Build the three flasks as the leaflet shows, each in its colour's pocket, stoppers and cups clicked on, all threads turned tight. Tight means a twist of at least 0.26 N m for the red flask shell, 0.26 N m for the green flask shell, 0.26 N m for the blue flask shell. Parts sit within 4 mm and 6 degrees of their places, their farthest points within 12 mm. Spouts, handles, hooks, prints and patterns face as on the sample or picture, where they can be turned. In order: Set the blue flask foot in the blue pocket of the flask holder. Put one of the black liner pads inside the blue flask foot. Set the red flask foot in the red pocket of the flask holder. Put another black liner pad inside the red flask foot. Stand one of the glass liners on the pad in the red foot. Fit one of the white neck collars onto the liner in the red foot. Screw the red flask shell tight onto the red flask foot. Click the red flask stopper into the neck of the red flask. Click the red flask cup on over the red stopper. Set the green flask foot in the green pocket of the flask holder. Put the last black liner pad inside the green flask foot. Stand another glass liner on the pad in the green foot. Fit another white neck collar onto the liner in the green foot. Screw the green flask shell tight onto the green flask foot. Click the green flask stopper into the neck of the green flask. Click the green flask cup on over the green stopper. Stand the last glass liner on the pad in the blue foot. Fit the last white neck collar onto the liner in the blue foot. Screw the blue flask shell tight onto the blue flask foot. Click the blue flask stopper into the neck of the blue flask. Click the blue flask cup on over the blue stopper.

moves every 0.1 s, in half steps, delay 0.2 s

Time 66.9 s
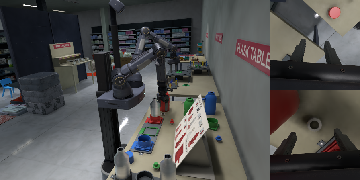C517 R549658603500600500546500411084e539531566 L590596689500600500404500471040e523496692

hold
hold
hold
R499514499501500499475
R499530499
R499538499
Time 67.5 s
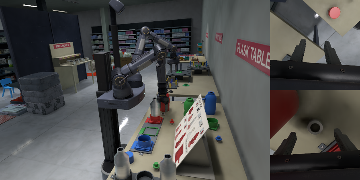C517 R549659603500600500546500411084e540532568 L590596689500600500404500471040e523496692

R499536499
R497528497
R497516500
R497506500
hold
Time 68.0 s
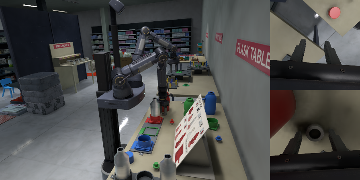C517 R549668603500600500546500411059e542538572 L590596689500600500404500471040e523496692

hold
R499498499500500500477
hold
hold
hold
hold
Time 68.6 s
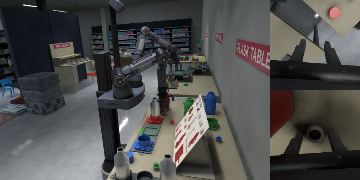C517 R550668603500600500546500411042e542538572 L590596689500600500404500471040e523496692

R499500499500500500493
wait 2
R496490499
R497476497
R494448492
R487420485
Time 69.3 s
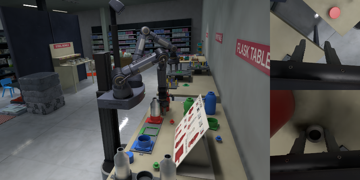C517 R549667603500600500546500411040e542536571 L590596689500600500404500471040e523496692

R483404478
R477398469
R476394465e440430424
R474394466
R474396464
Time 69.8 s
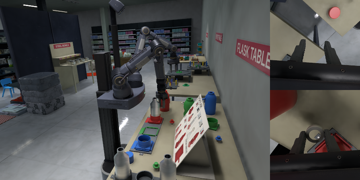C517 R546643597501600500546500411040e529517556 L590596689500600500404500471040e523497692

R473398462
R467408454
R460422444
R455456437
R455486434
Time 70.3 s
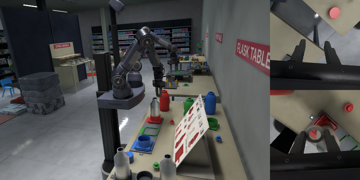C517 R538617586501600500546500411040e504501539 L590596689500600500404500471040e523497692

R467502451
R480506472
R491504489
hold
R497498500
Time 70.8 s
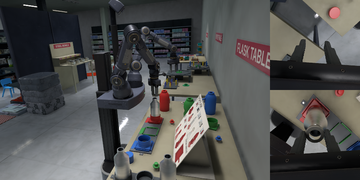C517 R530614574500600500546500411040e494498534 L590595689500600500404500471040e523497692

hold
R497500500
R497510500
R499518501
R500518500
R499514499
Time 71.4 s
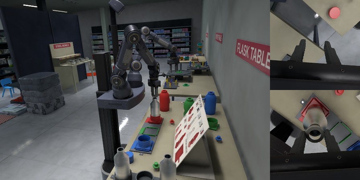C517 R530616574500600500546500411040e496499534 L590595689500600500404500471040e523497692

R499510499
R497508500
R497508500
R499508499
R499504499
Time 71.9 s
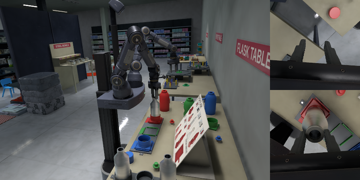C517 R530619574500600500546500411040e499500535 L590595689500600500404500471040e523497692

hold
hold
R497500500500500500526
hold
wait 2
R499500499
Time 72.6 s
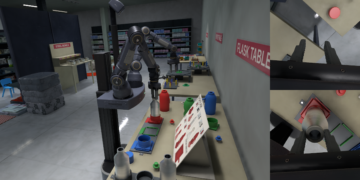C517 R530620574500600500546500411047e499500535 L590596689500600500404500471040e523497692

hold
hold
hold
R497490500
R499478501500498500500
R502456507500490500500
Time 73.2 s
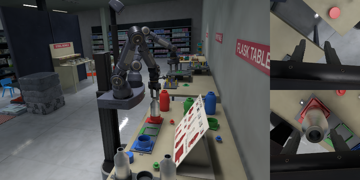C517 R530620574500600500546500411066e499500535 L590596689500600500404500471040e523497692

R509442520500480500500
R522452546501454499500e507502498
R535472573500426500500e552520506
R545488591500410500500
R548496597500404500500
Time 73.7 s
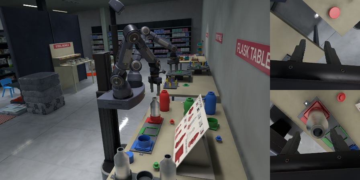C517 R534609582500600500567500426066e499500535 L590595689501600500404500471040e523496693

R549496601500400500500
R548498600501400499500
R548498600501398499500
R547500598501400499500
R544502593501406499500e569562559
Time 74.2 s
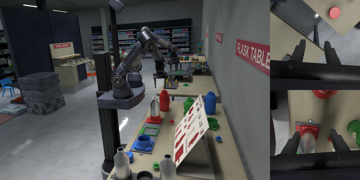C517 R547607608500600500600500509066e523513546 L590596689500600500404500471040e523497692

R539504580501420499500
R525504552501446499500
R512502525501470499500
R503500508
hold
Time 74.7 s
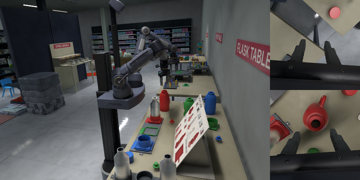C517 R558608629499600500570501571066e535525558 L590596689500600500404500471040e523496692

R499498499499500499500
hold
hold
R494528494
R493556493
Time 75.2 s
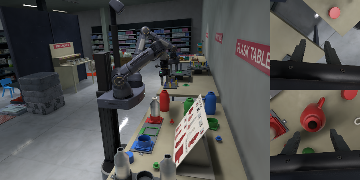C517 R558608630500600500568500574066e535525559 L590596689500600500404500471040e523496692

R493568493
R493564493
R494546497
R496528499
R497512497
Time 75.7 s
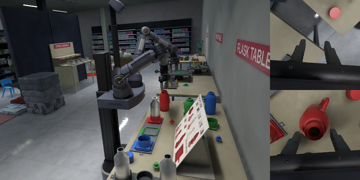C517 R557623628500600499568500574066e539531561 L590596689500600500404500471040e523496692

Re504510493
hold
R497500500
R497500500500500500476
hold
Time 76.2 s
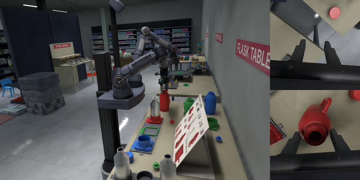C517 R557626628500600500568500574066e539532560 L590596689500600500404500471040e523497692

R499498499
hold
hold
hold
hold
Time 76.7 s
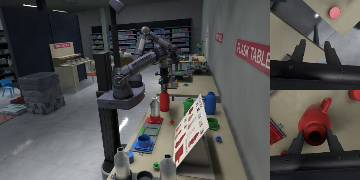C517 R557626628500600500568500574048e540532560 L590596689500600500404500471040e523497692

hold
R497490497501500499490
R498478493
R502456475500498500500
R507434456
R506424436500496500500
R502424426
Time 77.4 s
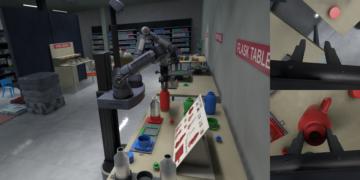C517 R558617623500600500567500574048e536527555 L590596689500600500404500471040e523497692

R498424425500496500500
R493424427500494500500
R488424429
R481426434500496500500e444470446
R474424435500496500500
